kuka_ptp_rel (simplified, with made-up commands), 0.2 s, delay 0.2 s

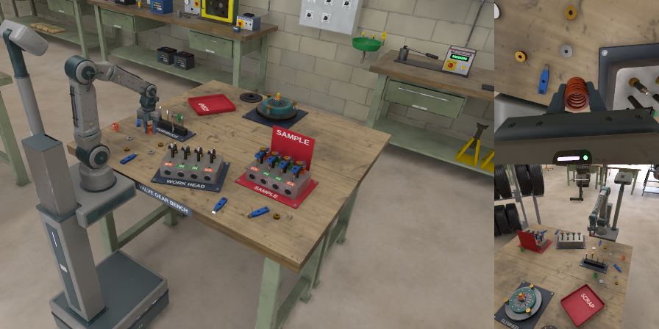R joints 3 -3 -2 128 0 56 -30, 383 -31 1127, -1 0 -100, 41 -91 -1, 33. Torso joints 588. Base. Camera -781 -1297 2050, 72 42 -55, 54 -84 6

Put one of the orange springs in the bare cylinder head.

PTP_REL {A1 3.44, A2 2.43, A3 -3.60, A4 -4.18, A5 0.33, A6 1.71, A7 -7.23}
GRIP(22.8)
